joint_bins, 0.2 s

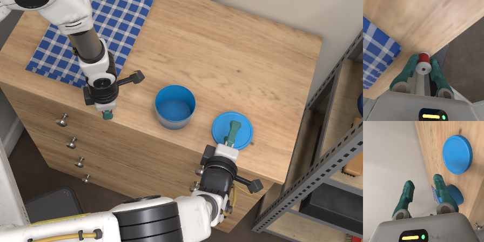R joints 19 75 17 86 -68 -49 102, 604 -84 122, 67 67 -31, -22 -22 -95, 40. L joints -7 58 1 114 -5 8 -1, 385 128 32, 0 0 -100, -25 -97 0, 19. Torso joints 819. Camera 275 -356 1078, 23 33 -91, 90 -43 7

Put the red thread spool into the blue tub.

128 128 128 128 128 128 128 143 128 109 130 135 129 141 128 1 128
